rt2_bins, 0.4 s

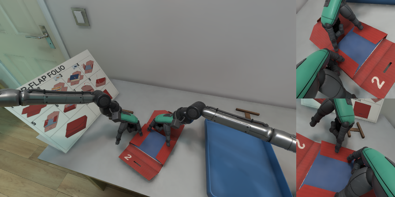R 440 -12 786, -29 18 -94, 61 79 -3, 70, tips 16 -12 123, 15 102 125, 6 44 74, -10 40 66, -19 35 61. L 415 108 801, -38 3 -93, -54 80 25, 67, tips 15 9 124, 16 -102 125, 6 -43 74, -10 -40 66, -19 -34 61. Base. Head 4 38. Camera 130 5 1318, 72 6 -69, 7 -100 -1

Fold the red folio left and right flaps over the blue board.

0 128 128 128 128 128 128 65 128 128 128 128 128 128 128 128 128 128 128 128 128 128 128 127 137 145 128 104 85 76 128 128 128 128 128 128 128 128 128 128 128 128 128 128 128 128 128 128 128 128
